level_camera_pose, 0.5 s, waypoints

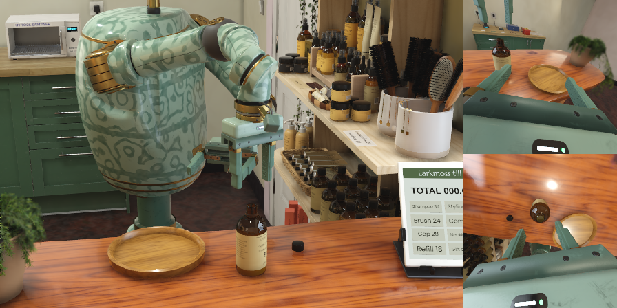R 38 501 1251, -1 100 -1, -82 -1 -57, 60. L -34 563 1442, -35 14 -93, -93 3 36, 110. Camera 698, 0 34 94, 100 0 0
R509625563499600499418499443060 L491641611465514407407503536110

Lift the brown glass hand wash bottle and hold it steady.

R510625563500600498419499441060 L490642611466513407406501534110
